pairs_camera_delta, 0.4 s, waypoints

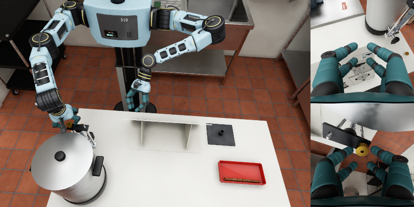R -379 75 888, -10 40 91, -94 27 -22, 33, tips 18 -25 130, 19 24 131, -19 18 129, -19 -18 129. L -94 18 942, -30 93 21, -92 -34 20, 17, tips 19 17 131, 19 -17 131, -19 -17 131, -19 17 131. Base. Camera 1984, 3 -57 -82

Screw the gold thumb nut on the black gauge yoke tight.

R: position x=-10 y=+1 z=-21 rotation rx=+1.8 ry=-34.2 rz=-48.7 grip=+1 thumb thumb_x=+1 thumb_y=+0 thumb_z=+1 index index_x=+0 index_y=+1 index_z=+0 middle middle_x=+0 middle_y=+6 middle_z=+2 ring ring_x=+0 ring_y=-6 ring_z=+2 | L: position x=+0 y=+0 z=-1 grip=+1 thumb thumb_x=+0 thumb_y=+0 thumb_z=+1 index index_x=+0 index_y=+0 index_z=+0 middle middle_x=+0 middle_y=+0 middle_z=+0 ring ring_x=+0 ring_y=+0 ring_z=+0 | base forward=+0 left=+0 turn_left=+0.0
